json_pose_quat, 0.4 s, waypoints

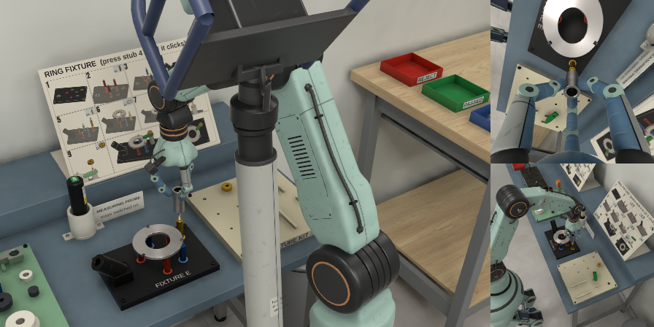R 454 90 135, -1 0 -100, 100 0 -1, 21, tips 0 -19 146, 16 9 146, -15 9 147. Base. Camera -555 562 978, 69 -45 -57, -53 -85 2
{"arm": {"position": [0.454, 0.090, 0.135], "rotation": [0.005, -0.708, -0.706, 0.005], "gripper": 0.021, "thumb": [0.000, -0.019, 0.146], "index": [0.016, 0.009, 0.146], "middle": [-0.015, 0.009, 0.147]}, "base": [0.000, 0.000, 0.000]}

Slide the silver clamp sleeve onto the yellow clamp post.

{"arm": {"position": [0.454, 0.090, 0.108], "gripper": 0.006, "thumb": [0.000, -0.011, 0.143], "index": [0.005, 0.003, 0.141], "middle": [-0.004, 0.003, 0.141]}}
